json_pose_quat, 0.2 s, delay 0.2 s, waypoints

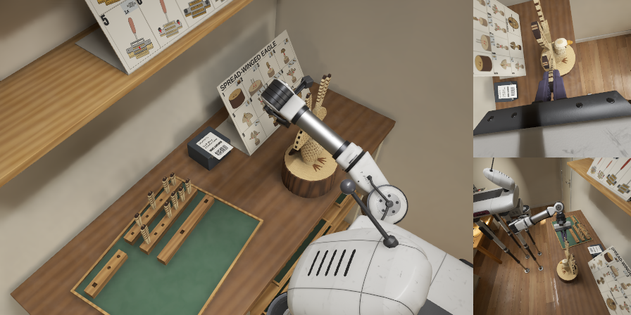R 563 -500 1231, 1 -55 -84, -100 -4 2, 6. Base. Camera 123 341 2209, 39 -49 -78, -79 -61 -1
{"arm": {"position": [0.563, -0.500, 1.231], "rotation": [0.204, 0.694, -0.661, 0.200], "gripper": 0.006}, "base": [0.000, 0.000, 0.000]}

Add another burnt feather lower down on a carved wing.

{"arm": {"position": [0.565, -0.501, 1.229], "rotation": [0.201, 0.694, -0.661, 0.204], "gripper": 0.000}}
